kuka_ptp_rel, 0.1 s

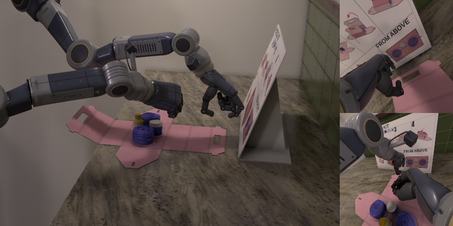R joints 18 54 -62 67 83 -42 19, 588 88 1018, -22 76 -61, 94 32 7, 0, tips 14 43 122, 22 51 126, 4 50 125, -13 51 121, -27 53 109. L joints -18 62 32 44 -35 -66 12, 720 162 969, -2 -1 -100, -97 -26 2, 23, tips 17 -20 107, 17 -74 108, 6 -44 74, -10 -40 66, -21 -39 60. Torso joints 643. Base. Camera 1079 -1264 1470, -32 89 -32, 94 35 4

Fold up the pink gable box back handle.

R: PTP_REL {A1 0.20, A2 -0.08, A3 -0.08, A4 0.37, A5 -0.18, A6 -0.01, A7 0.21}
R: GRIP(0.3)
L: PTP_REL {A1 -0.18, A2 -0.16, A3 0.01, A4 0.49, A5 0.04, A6 -0.21, A7 -0.09}
